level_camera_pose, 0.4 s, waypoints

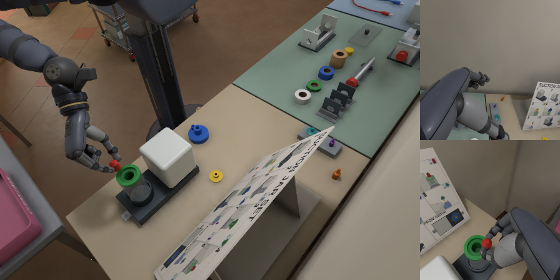R -271 503 333, 53 83 -17, -32 1 -95, 7, tips 15 30 124, 16 60 125, 7 45 63, -10 42 56, -22 42 51. L 298 307 692, -48 59 -65, -82 -4 56, 96, tips 15 12 123, 21 -106 124, 4 -106 125, -13 -107 122, -28 -104 102. Camera 683, -7 79 61, 100 9 0
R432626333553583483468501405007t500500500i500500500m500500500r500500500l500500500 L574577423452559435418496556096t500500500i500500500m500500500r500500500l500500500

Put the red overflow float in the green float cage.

R438627331553583482468500405000t501510497i502491497r500499501
